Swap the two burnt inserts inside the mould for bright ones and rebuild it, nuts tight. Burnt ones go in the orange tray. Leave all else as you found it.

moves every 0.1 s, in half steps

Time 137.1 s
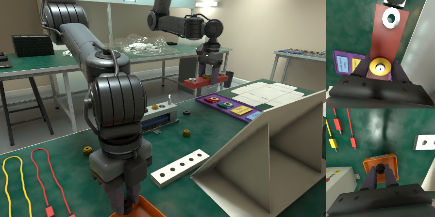C525 R486586317500600500569500572025e439509391 L551567462500600500438499579058e495507528

hold
hold
R500516500
R500532500
R502544500
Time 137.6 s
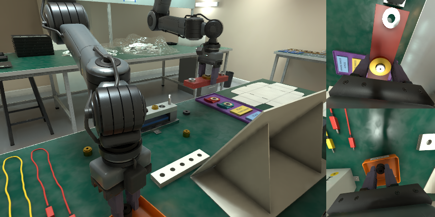C525 R486591317500600500569500572025e440509390 L551567462500600500438499579058e495507528

R502546500
R502536500
R500524500
R502510500
R502502500
hold
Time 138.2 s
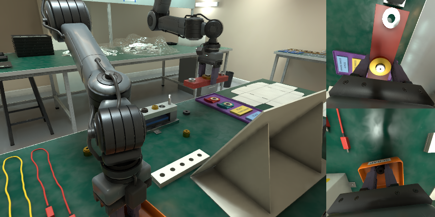C525 R486598317500600500569500572025e442507387 L551567462500600500438499579058e495507528

hold
R500502502500500500512
hold
hold
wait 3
R502490500500498500500
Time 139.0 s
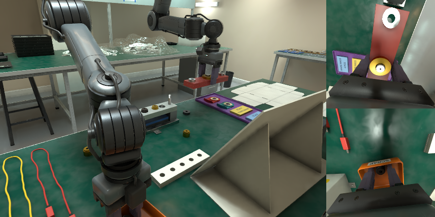C525 R486598317500600500569500572037e442507387 L551567462500600500438499579058e495507528

R502472500500496500500
R504462508500490500505
R510464522500480500500
R520476544500472500500
R532490570500466500500
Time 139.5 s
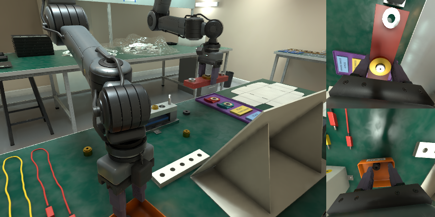C525 R488590322500600500558500581042e438510393 L551567462500600500438499579058e495507528

R538498588502462500500
R540500592502460500500
R540500592500460500500
R542502592500460500500
R542502594500460500500
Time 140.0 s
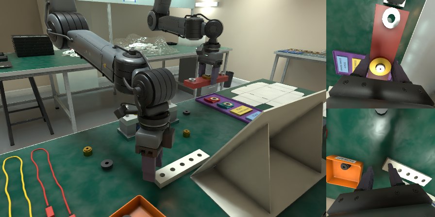C525 R499590347500600500524500597042e433514405 L551567462500600500438499579058e495507528

R542500594500460500500
R540500592502460500500
R540500592502460500500
R542498592500460498500
R542500594500460500500
